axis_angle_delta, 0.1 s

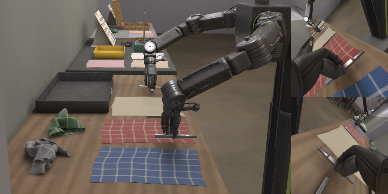R 499 -274 44, 1 0 -100, -7 100 0, 6, tips 13 30 104, 16 49 106, 3 48 105, -10 48 101, -23 44 92. L 459 413 43, 0 0 -100, 6 100 0, 6, tips 13 -28 105, 20 -47 106, 3 -47 105, -11 -47 102, -23 -43 92. Base. Camera 617 1782 570, -4 -96 -27, -100 3 1

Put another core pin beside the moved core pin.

right position: 0.0 0.0 1.4; rotation: 0.65 0.23 -0.73 0.7; gripper: 0.0; thumb: 0.2 2.3 -1.0; index: 0.0 -1.6 -0.6; middle: 0.1 -0.8 -0.4; ring: 0.0 -0.1 0.0; little: 0.0 0.0 0.0
left position: 0.0 0.0 1.4; rotation: -0.56 0.83 0.00 0.1; gripper: 0.0; thumb: 0.2 -2.8 -1.3; index: -0.3 1.5 -0.7; middle: 0.0 0.6 -0.3; ring: 0.0 0.3 -0.1; little: 0.0 -0.1 0.0
base: 0.0 0.0 0.0
